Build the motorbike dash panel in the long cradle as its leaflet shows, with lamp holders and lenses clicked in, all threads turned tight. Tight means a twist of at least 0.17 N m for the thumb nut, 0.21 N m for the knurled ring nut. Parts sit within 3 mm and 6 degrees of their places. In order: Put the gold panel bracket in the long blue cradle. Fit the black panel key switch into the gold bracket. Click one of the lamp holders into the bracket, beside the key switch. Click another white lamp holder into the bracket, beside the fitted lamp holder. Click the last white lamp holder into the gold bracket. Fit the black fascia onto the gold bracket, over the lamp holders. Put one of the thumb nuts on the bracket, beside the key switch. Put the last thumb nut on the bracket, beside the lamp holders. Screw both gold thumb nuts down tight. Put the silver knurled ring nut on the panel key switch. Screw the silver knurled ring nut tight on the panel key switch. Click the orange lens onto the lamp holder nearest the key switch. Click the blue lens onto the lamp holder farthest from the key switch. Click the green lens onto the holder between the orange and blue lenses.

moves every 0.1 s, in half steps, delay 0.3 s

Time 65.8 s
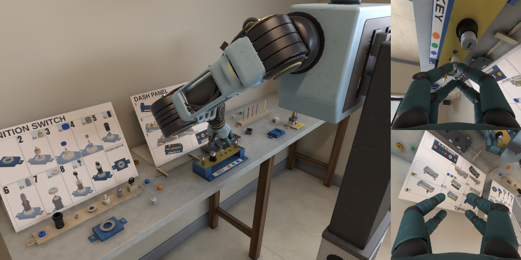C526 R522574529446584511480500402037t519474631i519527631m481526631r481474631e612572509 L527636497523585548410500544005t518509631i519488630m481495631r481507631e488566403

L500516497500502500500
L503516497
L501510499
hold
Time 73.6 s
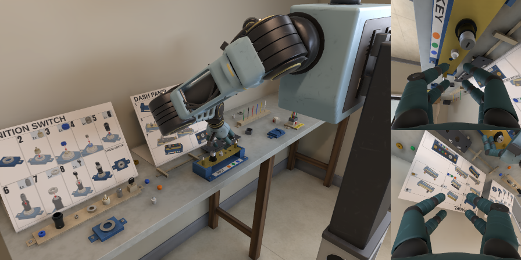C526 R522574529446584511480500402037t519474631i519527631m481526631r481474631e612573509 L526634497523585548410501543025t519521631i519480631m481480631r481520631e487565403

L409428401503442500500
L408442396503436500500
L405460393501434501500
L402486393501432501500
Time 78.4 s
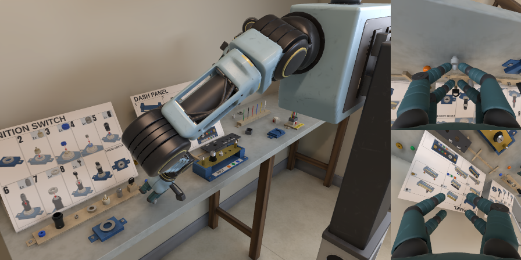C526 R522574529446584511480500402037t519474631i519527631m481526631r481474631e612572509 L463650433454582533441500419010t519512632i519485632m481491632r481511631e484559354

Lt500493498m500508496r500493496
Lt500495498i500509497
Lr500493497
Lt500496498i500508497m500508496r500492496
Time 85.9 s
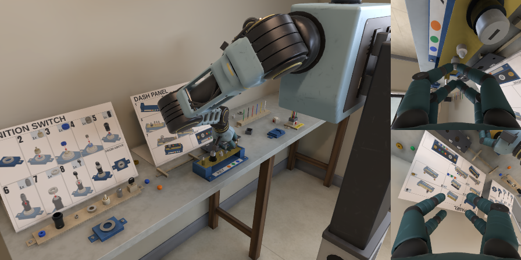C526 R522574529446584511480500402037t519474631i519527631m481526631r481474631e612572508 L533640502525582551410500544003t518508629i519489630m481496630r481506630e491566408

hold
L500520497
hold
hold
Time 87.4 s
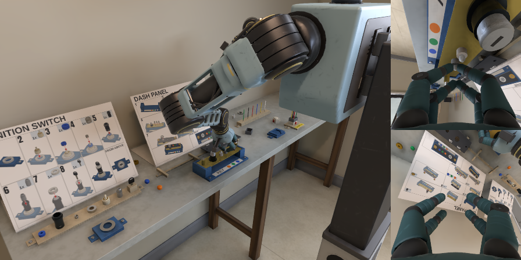C526 R522574529446584511480500402037t519474631i519527631m481526631r481474631e612572509 L533642502525582552410500544003t518509629i519489629m481496630r481506630e492567409

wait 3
L500508497t500495498i500508497m500509496r500491496
L500498497t500499500i500499500m500501500r500501500
L501496499t500502500i500498500m500498500r500502500
Lt500504500i500496500m500496500r500504500
Lt500507501i500493501m500489500r500508500
Lt501508501i500491502m500489500r500508500
Lt501504501i500495502
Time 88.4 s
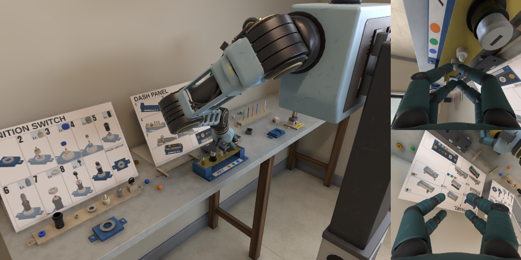C526 R522574529446584511480500402037t519474631i519527631m481526631r481474631e612572509 L533642502525582551410500544005t518510629i519488629m481495631r481508631e491567409

L500494497t501502501i500500501r500504500
L500478497
L500462497
L501464499
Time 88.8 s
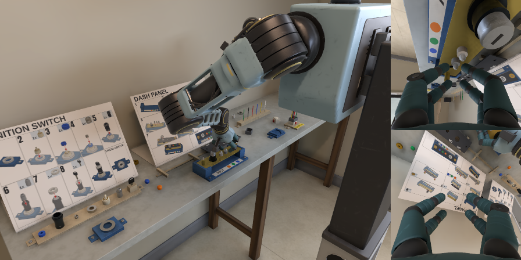C526 R522574529446584511480500402037t519474631i519527631m481526631r481474631e612572509 L533641502525582551410500544021t518518630i519480630m481484631r481516631e491567408

hold
hold
hold
hold
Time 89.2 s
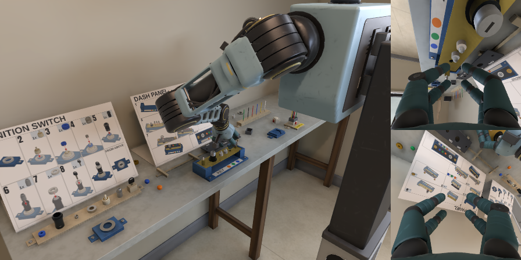C526 R522574529446584511480500402037t519474631i519527631m481526631r481474631e612572509 L533637502525582551410500544020t519518631i519482631m481483631r481518631e490565408

R525508511501514499500t500504500i500495500m500496500r500505500e514510494 L500484497
R554516527500532500500e538518488 L500470497500498500500
R587528546500552500500t500504500i500495500m500496500e563526481 L500458497500496500500
R609534558500564500500t500503499i500494498m500495499r500506498e578524476 L501450496500492500500
R621540566500572500500t500501500i500498500m500499500r500501500e582522472 L484436485499484501500
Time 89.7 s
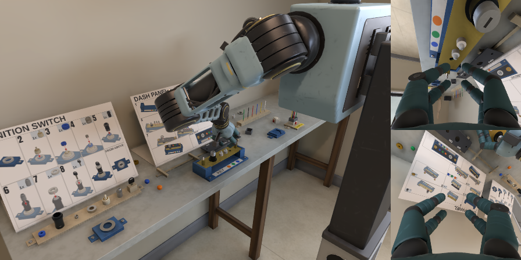C526 R522574530447584512478500402035t519475631i519526631m481525631r481474631e612573508 L533636502525582551410500544019t519518631i519482631m481483631r481518631e489565408

R628542570499578499500t500505499i500491498m500492498r500509498e579518469 L456422471497472500500
R628544570500580497500t500499501i500501501m500501501r500499501e570516467 L422436452497466500500
R627544571500580497500t500505499i500492498m500491498r500508498e562512467 L393460436497462500500
R627542571501580499500t500498501i500504501m500503501r500496501e552510466 L376486426497462500500
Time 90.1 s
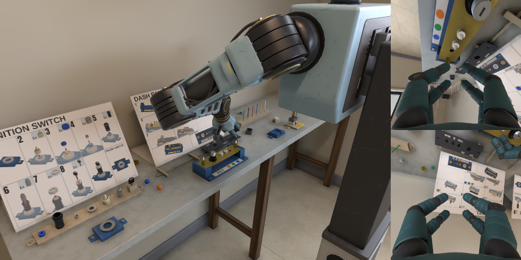C526 R539580539453584528447499415025t519479630i519520630m481521630r481480630e625577504 L532627501523582552408500540019t519518631i519482631m481483631r481518631e486563406

R628544573501580499500e541508470 L370496420497464500500
R630544574500580497500 L370500420499464501500
R630544574500580497500 L373502423499464501500
R630544574500580497500 L382510428499466501500
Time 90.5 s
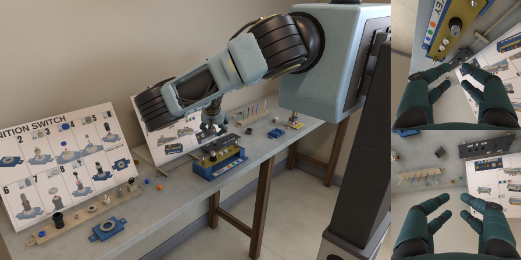C526 R561587552471584545415499447018t519482630i519516630m481516630r481484630e637579498 L516619492511583555402500520019t519518631i519482631m481483631r481518631e479559393

R630544574500580497500 L398522437497468500500e491476441
R629544575499580499500 L431536457497474500500
R627542574500580500500 L465544476499480501500
R620540570501576499500 L490534493500488500500
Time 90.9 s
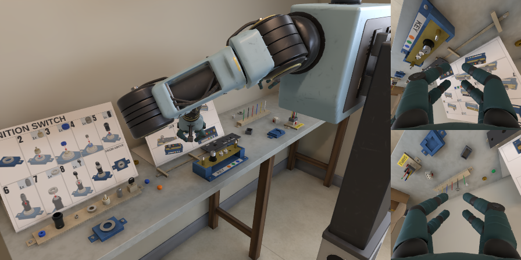C526 R580594564491584553401499485025t519479631i519520631m481520631r481480631e642580494 L496619481501583555400500502019t519518631i519482631m481483631r481518631e475554377

R608536562501568499500
R585528549501552499500
R561518534501536499500
R533508517501520499500 L501500496
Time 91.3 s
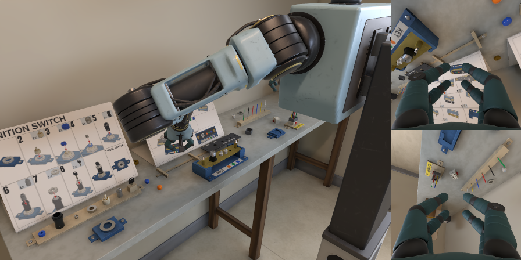C526 R605602578518585549407499536025t519479631i519521631m481520631r481480631e641580495 L485626474493584554401500486019t519518631i519482631m481483631r481518631e475554373

hold
R503500500500504500500
hold
hold
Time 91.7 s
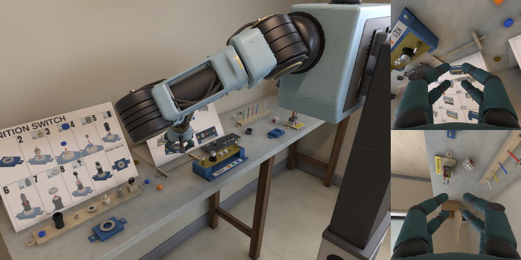C526 R617606586531585543419500558025t519479631i519521631m481520631r481480631e639579498 L485626474492584554401500485019t519518631i519482631m481483631r481518631e476554373

hold
hold
hold
R500498494
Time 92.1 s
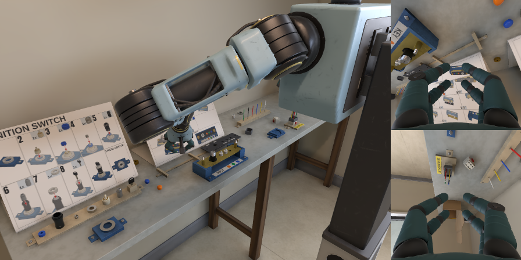C526 R617606586532585543420500560025t519479631i519521631m481520631r481480631e638579499 L485627474492584554401500485019t519518631i519482631m481483631r481518631e476554373

hold
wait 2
B500499501
B500495508
B499486520
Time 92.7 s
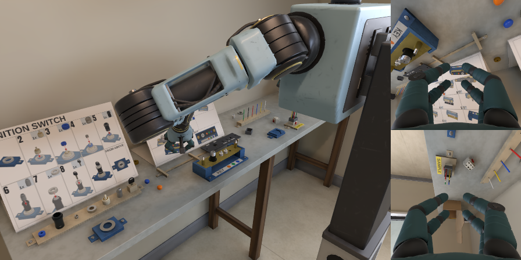C526 R617606585531585543420500560025t519479631i519521631m481520631r481480631e639579498 L485626474492584554401500485019t519518631i519482631m481483631r481518631e476554373

B499475536
R506502503 B499466550
B499458561
B499452569
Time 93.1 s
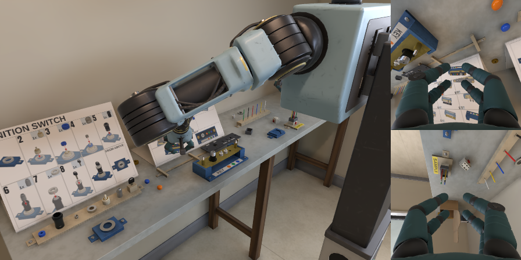C526 R613606588530585544418500557025t519479631i519521631m481520631r481480631e638579501 L484627472491584554402501482019t519518631i519482631m481483631r481518631e478554372

B499449574
B499448576
B499449575
B500453570
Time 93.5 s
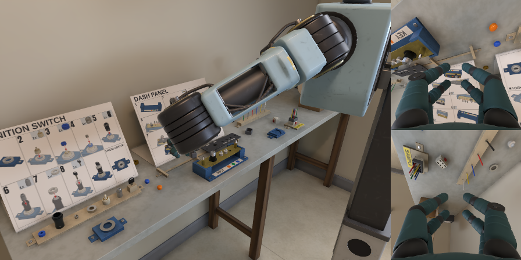C526 R594606602522585549409500541025t519479631i519521631m481520631r481480631e634579519 L488626464481584551407500464019t519518631i519482631m481483631r481518631e498554365

B500459561
B499466550
B499475537
B499485522
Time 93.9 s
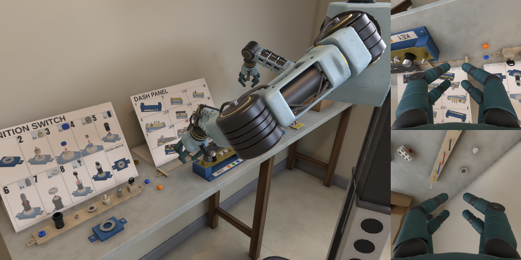C526 R568607613511585552402500521025t519479631i519521631m481520631r481480631e624579540 L494626456471584546416500446019t519518631i519482631m481483631r481518631e524554361

hold
hold
hold
hold
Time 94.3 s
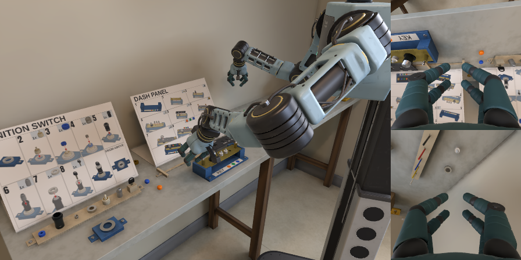C526 R556607616506585552401500512025t519479631i519521631m481520631r481480631e617579550 L496626453466584543421500438019t519518631i519482631m481483631r481518631e538554361

hold
R501532499 L489486488500494500500
R498566496 L473478470500486500500
R495600490 L443482441500474500500
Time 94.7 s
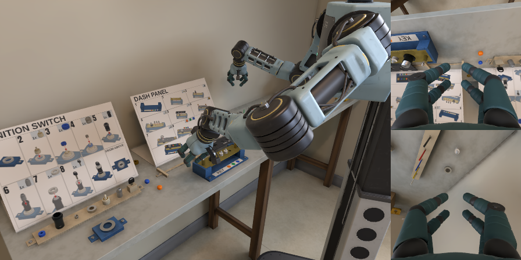C526 R556606615506585553401500512025t519479631i519521631m481520631r481480631e617579550 L496627453467584543421500438019t519518631i519482631m481483631r481518631e538554361

R494612489500498500500 L424498420500466500500
R497602489 L413508411500460500500
R498580493 L419512416499462501500
R501548496 L437510432499468501500
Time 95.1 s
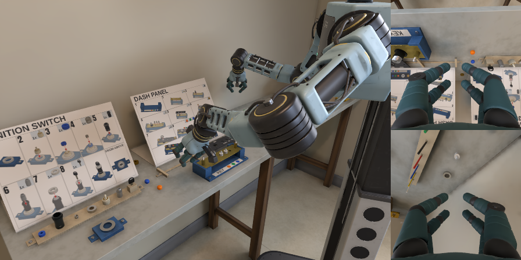C526 R555615615506585553401500512025t519479631i519521631m481520631r481480631e618580549 L492624449464584541426500433019t519518631i519482631m481483631r481518631e539552359

R501524499 L455506451499476501500
L474502472
L488500486
hold
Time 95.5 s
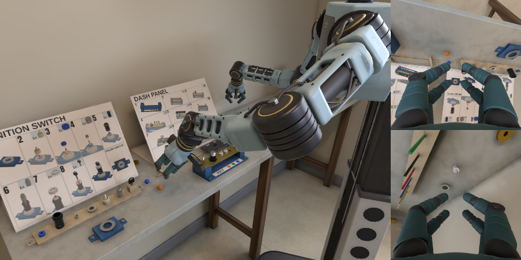C526 R554631614506585553401500511025t519479631i519521631m481520631r481480631e617582546 L477626433455584531443500418019t519518631i519482631m481483631r481518631e540551357

L500498497
hold
hold
hold
